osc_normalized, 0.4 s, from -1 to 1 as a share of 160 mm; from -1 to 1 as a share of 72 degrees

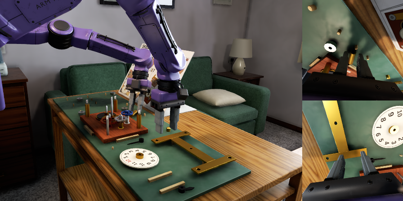R 553 -225 862, 0 0 -100, -100 0 0, 44. L 598 56 830, -29 -23 -93, 62 -79 0, 26. Base. Camera 109 -820 1179, 52 80 -30, 84 -54 3

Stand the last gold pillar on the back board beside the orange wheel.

[0.000, 0.000, 0.000, 0.000, 0.000, 0.000, 0.06, -0.008, -0.004, -0.020, 0.000, 0.000, 0.000, 0.45, 0.000, 0.000, 0.000]
